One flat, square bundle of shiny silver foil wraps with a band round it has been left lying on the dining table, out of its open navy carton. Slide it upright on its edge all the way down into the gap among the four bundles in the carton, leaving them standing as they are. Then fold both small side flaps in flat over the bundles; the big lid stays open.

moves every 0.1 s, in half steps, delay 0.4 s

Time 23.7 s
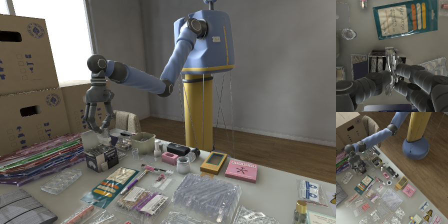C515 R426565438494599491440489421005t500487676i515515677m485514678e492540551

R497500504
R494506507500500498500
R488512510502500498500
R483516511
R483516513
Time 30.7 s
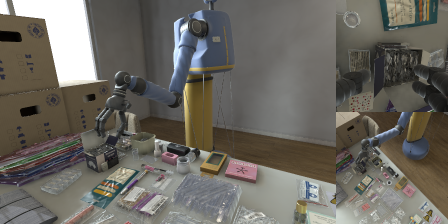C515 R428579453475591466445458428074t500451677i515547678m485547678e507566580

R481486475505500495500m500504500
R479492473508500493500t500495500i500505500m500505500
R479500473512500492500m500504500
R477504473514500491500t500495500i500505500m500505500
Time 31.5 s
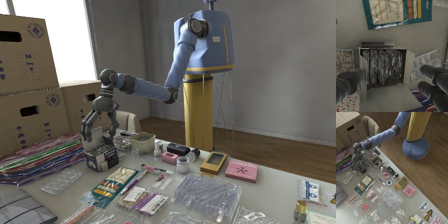C515 R420577442481595476443470424094t500441677i515557678m485557678e497552563

R488518487508500493500t500497500i500503500m500503500
R493514492505500497500t500495500i500505500m500505500
R493506494502500498500t500497500i500503500m500503500
R495502497t500495500i500506500m500506500
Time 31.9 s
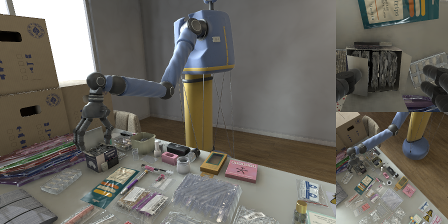C515 R416582437489598485441481421103t500437677i515562678m485562678e494544555

R498498500500500500500t500497500i500503500m500503500
R500490502502500498500t500494500i500506500m500506500
R503482505502500498500i500503500m500503500
R508482512502500498500t500494500i500506500m500506500
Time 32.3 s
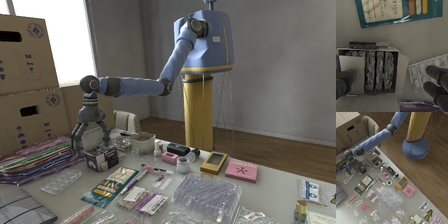C515 R414584435492599490441487421115t500430676i515567678m485567678e491537550

R514490521505500497500t500498500i500503499m500503499
R515496524505500497500t500497500i500506499m500505499
R515498524503500496500i500503500m500503500
R512498519503500496500t500497500i500504500m500504500
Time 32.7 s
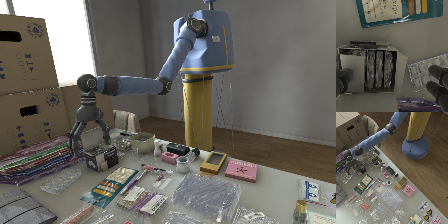C515 R414583435493599492440489420124t500425677i515572679m485572679e490536549

R509498514503500496500
R506498509502500498500
Rm500501500
R502496502
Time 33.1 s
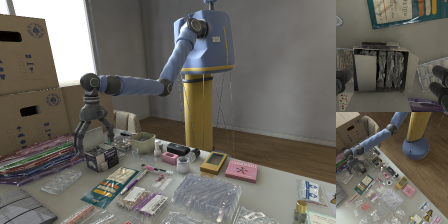C515 R418582439496600494440493420134t500421676i515577678m485577678e491538551

hold
hold
R502504502
R500514502500500498500
R500528502502500498500
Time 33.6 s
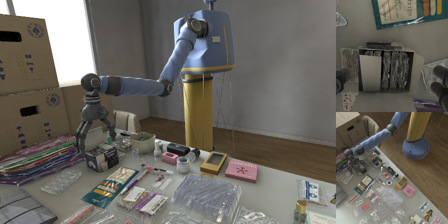C515 R419583440497600496440495420137t500419676i515579678m485579678e491539551

R500534502502502498500t500501500i500499500m500499500
R502530502502502498500
R502518502502500498500t500504500i500497500m500496500
R503506505t500503501m500498501
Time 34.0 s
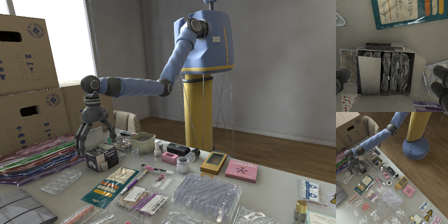C515 R419587440498600497440496420137t500419676i515579678m485579678e491539551

Rt500502500i500497500m500497500
R503496507t500503500i500496500m500496500
R503496507i500495500
R503494507496500501500t500503500m500496500
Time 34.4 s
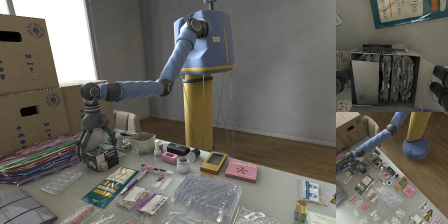C515 R419592440499600499440498420131t500423677i515576678m485576678e491538550

R505492507493500505500t500503500i500495500m500496500
R506486509487500512500t500503500m500496500
R508480510480500516500t500503500i500495500m500495500
R510484512481500514500t500503500i500496500m500495500
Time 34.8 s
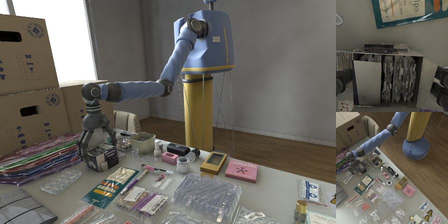C515 R419592441498600498440497420124t500426677i515571678m485572678e492540551

R508488512485500511500t500503500i500495500m500495500
R504490509490500508500t500503500i500496500m500496500
R506494509493500505500t500504500i500495500m500495500
R504494509495500503500t500504500i500496500
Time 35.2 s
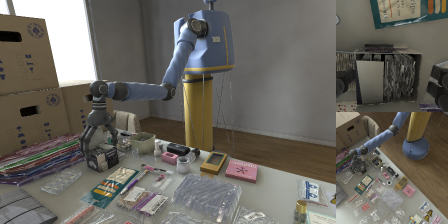C515 R421589442489598486441482422115t500429677i515566678m485567678e497550560

R507496508495500503500t500507500i500495500m500495500
R505496507t500504500i500496500m500496500
R505496507t500507500i500494500m500495500
R503496507t500503500i500496500m500496500
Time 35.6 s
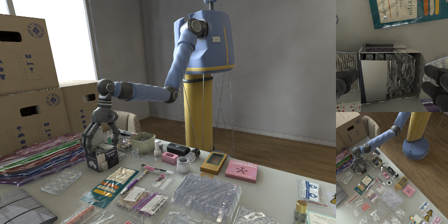C515 R421588444485597480441475423107t500433677i515562678m485562678e499553564

R505500507502500498500t500506500i500495500m500495500
R503500507505500497500t500502500m500496500
R503500505505500495500t500503500i500496500m500495500
R502500502505500497500t500503500
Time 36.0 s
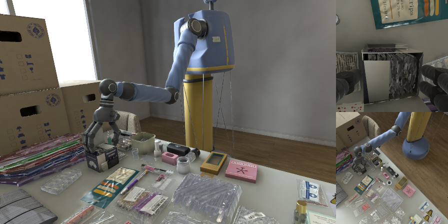C515 R422589445484596479442473423093t500440677i515556678m485557678e501556566

R501498504505500497500
R501498504t500501500m500499500
Rt500503500i500496500m500496500
Rt500506500i500493500m500493500
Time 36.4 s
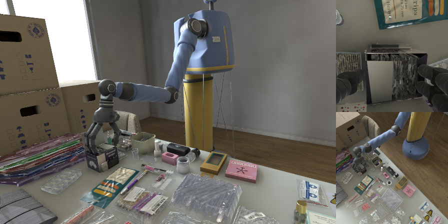C515 R423589445486597482441477422086t500444677i515552678m485552678e500554565

Rt500508500i500492500m500492500
hold
R502498502t500503500i500498500m500498500
R502492502t500495500i500506500m500506500
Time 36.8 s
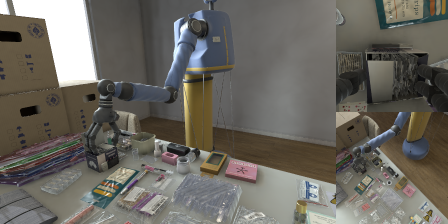C515 R423589445487598483441479422082t500447677i515551678m485551678e499554564

R504480503t500490500i500511500m500512500
R506466501i500511500m500511500
R511454498498500502500
R515442495m500503500
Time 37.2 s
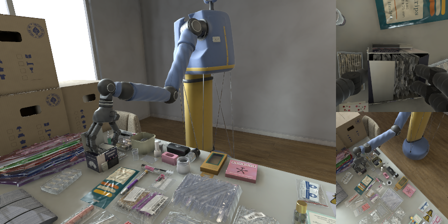C515 R423589446487598483441479422078t500448677i515548678m485548678e499554564

R524434491495500505500
R533428489491500506500
R537432487488500508500
R535438489490500508500
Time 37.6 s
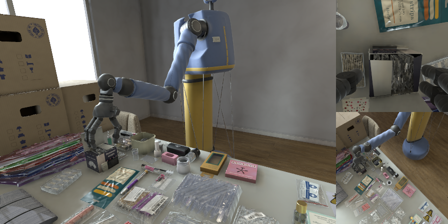C515 R424582445486597482441478422097t500440677i515559678m485559678e499553564

R528452492493498505500
R517468495495498503500
R510484500
R504492503498500500500
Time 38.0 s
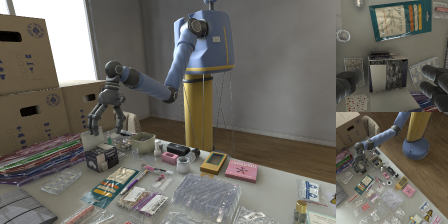C515 R432566441480595475443468424097t500439677i515559678m485559678e499554565

hold
hold
R502496502
hold
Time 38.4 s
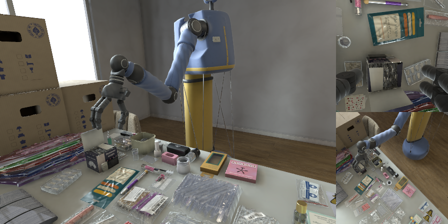C515 R434562440479594473444466425097t500439677i515559678m485559678e499554565

hold
hold
hold
hold
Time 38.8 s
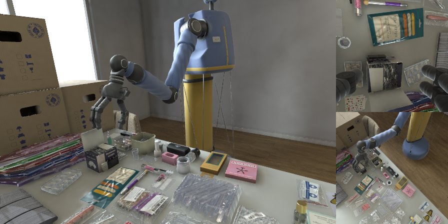C515 R434562440480594473444466425097t500439677i515559678m485559678e499554565

hold
hold
hold
hold
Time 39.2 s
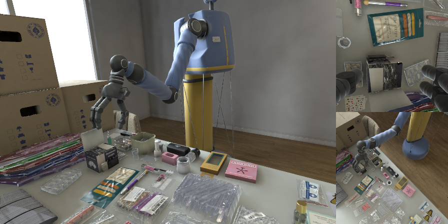C515 R434562440480594473444466425097t500439677i515559678m485559678e499554565

done
